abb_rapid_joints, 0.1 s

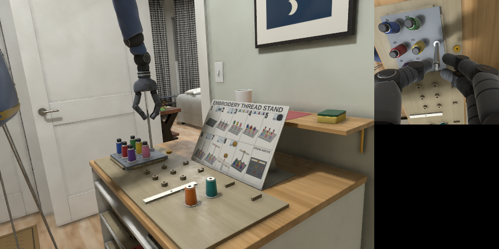R joints 126 -9 -147 106 -24 21 -157, 683 96 215, -1 -1 -100, 100 -7 -1, 17, tips 0 -20 176, 15 19 178, -15 18 178. Torso joints 819. Camera 344 -1099 422, 40 89 -21, 90 -42 -8
MoveAbsJ [125.7,-8.9,-146.7,105.8,-23.9,21.2,-157.3], vmax, fine, tool0;
g_MoveTo 16.5;
Set_thumb [0.0,-20.2,176.2];
Set_index [15.2,19.1,178.1];
Set_middle [-15.2,18.5,177.9];
Set_torso [819.4];

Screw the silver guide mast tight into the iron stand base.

MoveAbsJ [125.8,-8.8,-146.7,105.8,-23.9,21.3,-164.8], vmax, fine, tool0;
g_MoveTo 16.0;
Set_thumb [0.0,-20.8,176.2];
Set_index [15.2,18.8,178.0];
Set_middle [-15.2,18.6,177.9];
